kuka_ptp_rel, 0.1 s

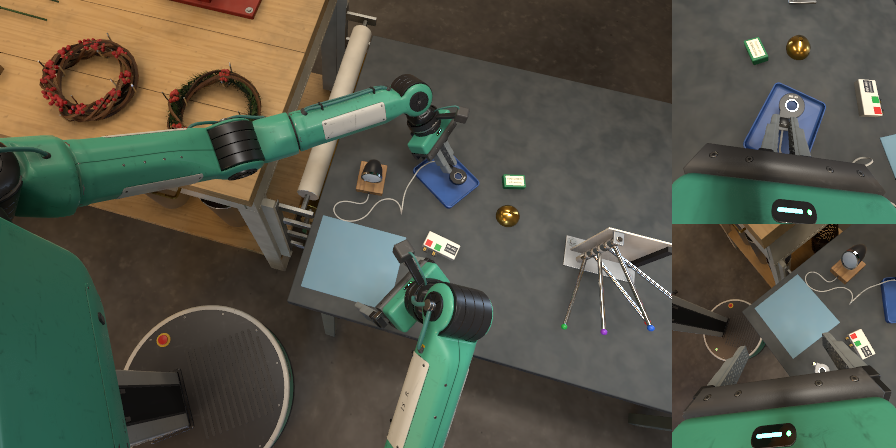R joints 52 18 -50 91 -102 97 -56, 567 2 1066, -22 46 -86, 91 42 -1, 110. L joints 51 12 -14 41 53 -68 117, 837 233 930, 37 -52 -77, -82 -57 -1, 14. Torso joints 788. Camera 428 -118 1850, 12 31 -94, 94 -35 0

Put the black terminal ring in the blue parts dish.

L: PTP_REL {A1 -0.06, A2 -0.15, A3 0.14, A4 -0.85, A5 0.09, A6 0.57, A7 -0.74}
L: GRIP(7.7)
